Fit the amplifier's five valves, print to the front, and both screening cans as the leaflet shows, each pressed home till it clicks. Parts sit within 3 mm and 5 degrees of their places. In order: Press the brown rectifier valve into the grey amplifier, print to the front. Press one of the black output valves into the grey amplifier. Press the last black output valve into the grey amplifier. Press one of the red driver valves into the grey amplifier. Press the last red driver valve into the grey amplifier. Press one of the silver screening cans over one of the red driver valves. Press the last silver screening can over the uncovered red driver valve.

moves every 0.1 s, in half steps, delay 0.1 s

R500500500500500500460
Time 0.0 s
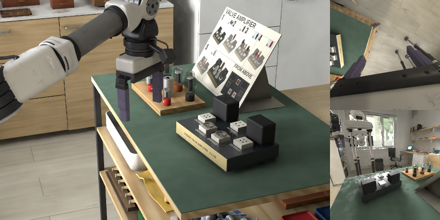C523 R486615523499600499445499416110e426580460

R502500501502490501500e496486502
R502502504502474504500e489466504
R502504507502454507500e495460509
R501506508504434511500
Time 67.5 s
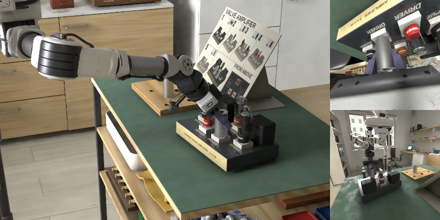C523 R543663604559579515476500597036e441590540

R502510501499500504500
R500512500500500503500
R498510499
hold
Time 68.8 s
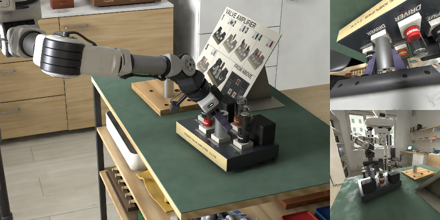C523 R542664604557581514476500597036e442590541

R500502500
hold
hold
hold
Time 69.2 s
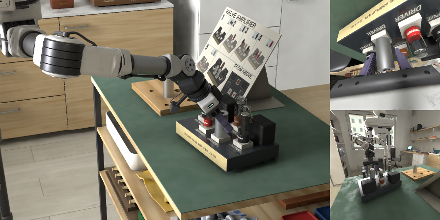C523 R542664604557581514476500597052e442590541

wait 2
R489480498
R477460496
R465438491
R460430497
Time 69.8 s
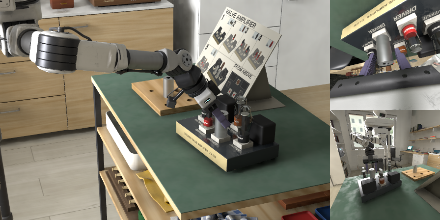C523 R538657604557581514476500597052e438584539

R456448526499496502500
R456472560500492503500
R454490593502492501500
R453496610500492500500e541498523
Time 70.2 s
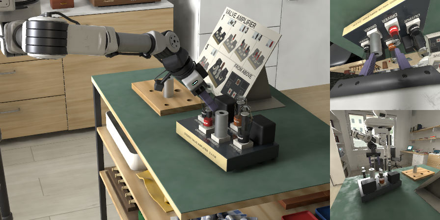C523 R529649614556581516473499596052e436578540

R450500618499490502500e555504529
R450502618500490503503
R450504618500492503500
R452506620500492500504
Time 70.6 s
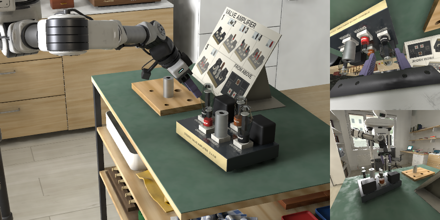C523 R518649638554582519467500594054e449578548

R453508621500492500500
R455510620500492503500
R455510620500490503500
R455512620500490500500
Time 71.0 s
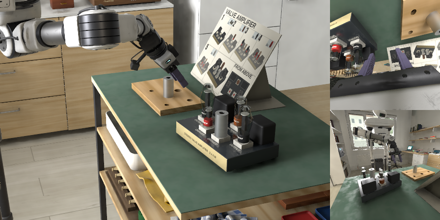C523 R509651663552582522461500592056e465580563

R458516619500492500500e575522599
R459518618499492502500e570528606
R463522616499490502500e560528608
R468528607502490501500e546522606
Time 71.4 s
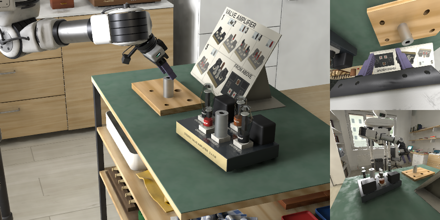C523 R500655687551583525455500589056e480584585

R483532581502494501500e531522580
R495530551500496500500e519524554
R500518524
R501506508500498500500
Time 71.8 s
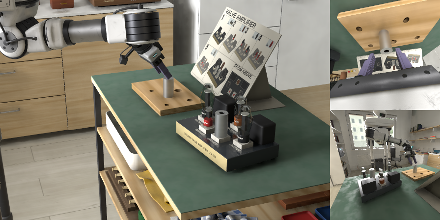C523 R498660700549583527452500588056e485589598

hold
R500500500
R500502500
R507514504
R515530507
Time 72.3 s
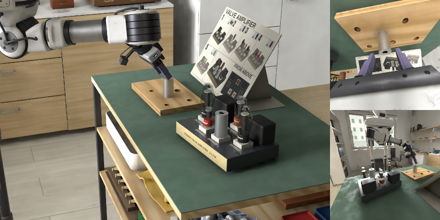C523 R498661700549583527452500588056e485589598

R522548511
R526558512
R524550512
R518536510
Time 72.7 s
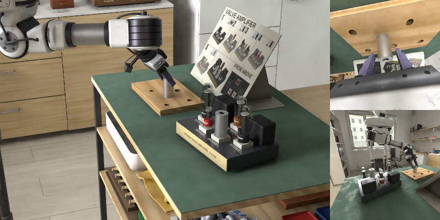C523 R503671702549583527452500588056e486595601

R509518505
hold
hold
R500500500500500500460
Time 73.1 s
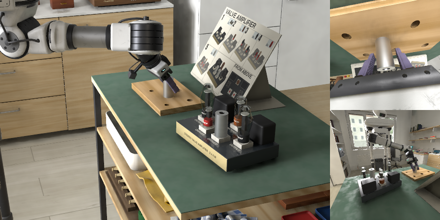C523 R504674703549583527452500588056e486597602

R500500500500500500460
R500500500500500500460
R500500500500500500460
R500500500500500500464
